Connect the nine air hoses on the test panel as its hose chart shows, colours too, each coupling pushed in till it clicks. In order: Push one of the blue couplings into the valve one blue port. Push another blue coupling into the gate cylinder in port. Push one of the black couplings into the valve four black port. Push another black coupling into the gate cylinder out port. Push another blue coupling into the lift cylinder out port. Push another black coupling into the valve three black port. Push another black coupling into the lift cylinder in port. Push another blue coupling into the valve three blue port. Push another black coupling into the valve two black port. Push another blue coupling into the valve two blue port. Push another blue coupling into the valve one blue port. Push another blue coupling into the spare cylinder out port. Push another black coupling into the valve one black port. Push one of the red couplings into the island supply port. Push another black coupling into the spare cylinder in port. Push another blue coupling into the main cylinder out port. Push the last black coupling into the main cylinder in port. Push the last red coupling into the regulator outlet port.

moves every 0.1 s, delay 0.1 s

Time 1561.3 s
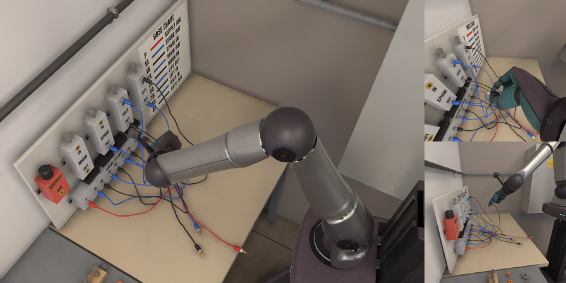C553 R457746431448578536557500582001t514535624i518558626m507545563r490543556l478541550e535653371

R440488530498491497500
R446493529498493498500
R457497525
R468499520
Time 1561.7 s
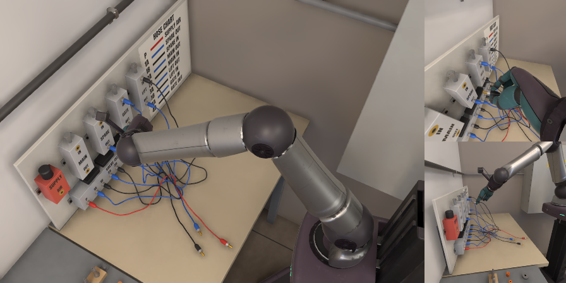C553 R437741439448580529548500588001t514535624i518558626m507545563r490543556l478541550e527659377

R481500513500499500500
Rt504514495i500486495
Rt504510497i499491497
Rt504508498i499492498l500500501
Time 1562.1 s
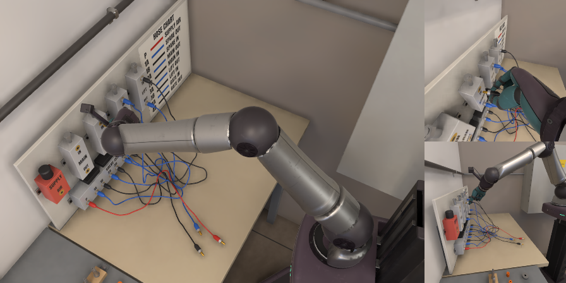C553 R429741444448581527547500589001t514535624i518558626m507545563r490543556l478541550e522665381

Rm500500501r500500501
Ri501491497
Rt500508498
hold
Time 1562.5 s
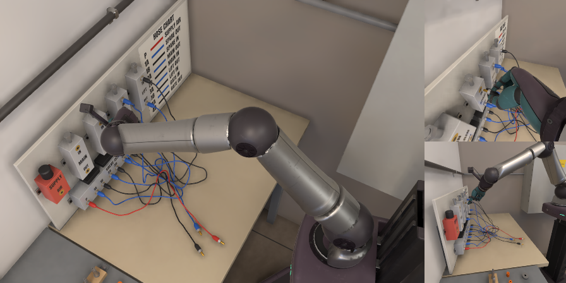C553 R428742444448581527546500589002t517534625i516559626m507545563r490543556l478541551e522665381

hold
hold
hold
hold
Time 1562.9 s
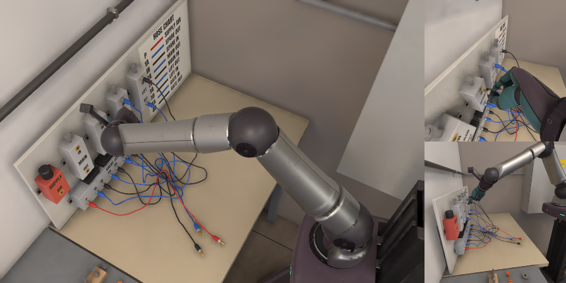C553 R428742444448581527546500589003t516534625i516558626m507545564r490543557l478541551e522665381

hold
hold
hold
Rt500510497l501500501
hold
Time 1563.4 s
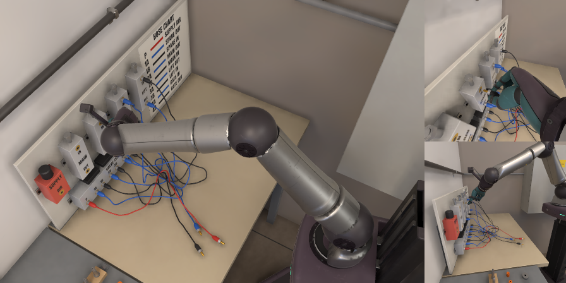C553 R428742444448581527546500589003t516534625i516558626m507545564r490543557l478541551e522665381

hold
hold
hold
hold
hold
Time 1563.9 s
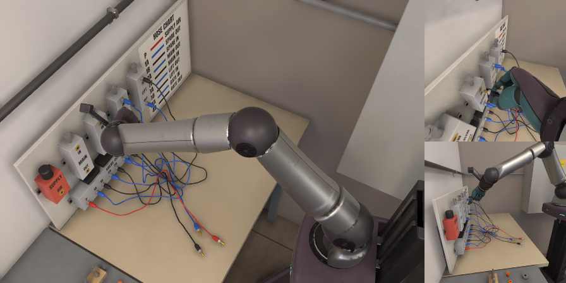C553 R428742444448581527546500589002t515534625i516559626m507545564r490543557l478541552e522665381

hold
hold
hold
hold
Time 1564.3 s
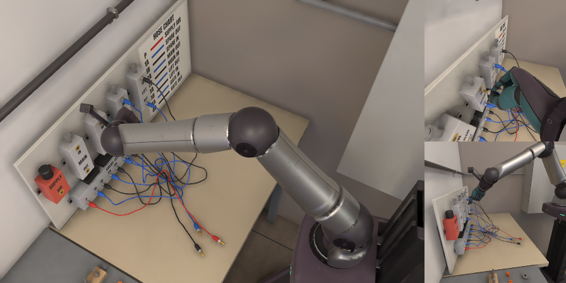C553 R428742444448581527546500589002t514534625i516559626m507545564r490543557l478541552e522665381

hold
hold
hold
hold
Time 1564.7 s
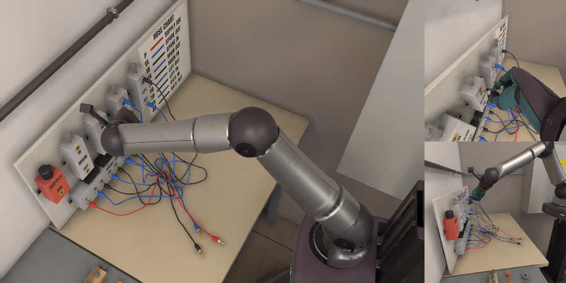C553 R428742444448581527546500589002t514534625i516559626m507545564r490543557l478541552e522665381

Rt500509497
hold
hold
hold
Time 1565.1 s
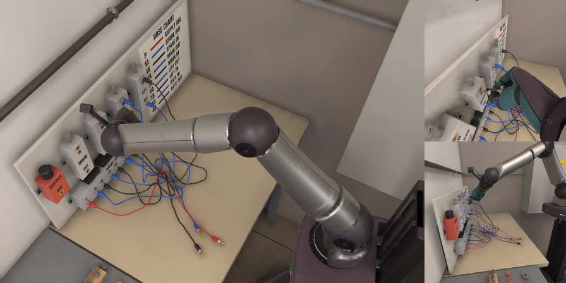C553 R428742444448581527546500589002t514535624i516559626m507545564r490543557l478541552e522665381

hold
hold
hold
hold
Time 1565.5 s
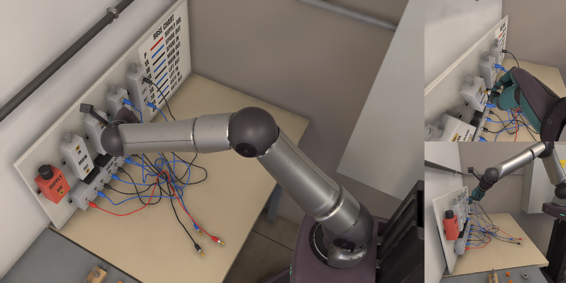C553 R428742444448581527546500589002t513535624i516559626m507545564r490543557l478541552e522665381

hold
hold
hold
hold
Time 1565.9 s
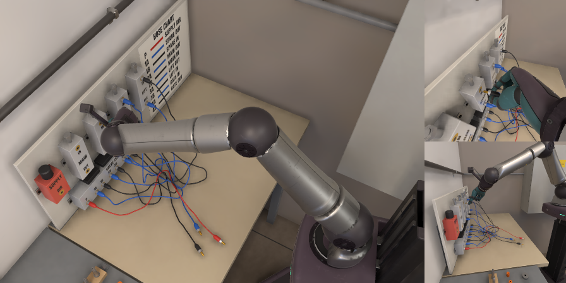C553 R428742444448581527546500589002t513535624i516559626m507545564r490543557l478541552e522665381

hold
hold
hold
hold
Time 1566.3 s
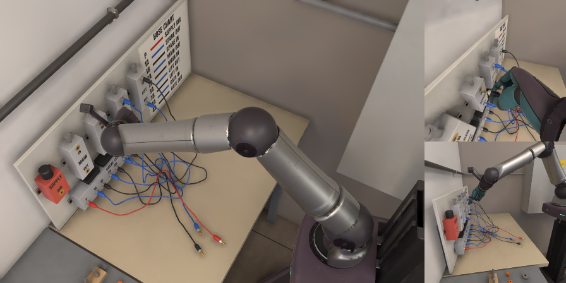C553 R428742444448581527546500589002t513535624i516559626m507545564r490543557l478541552e522665381

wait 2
R498498501499504499500
R496496502499507498500
R494496502498508497500
R495497502
hold
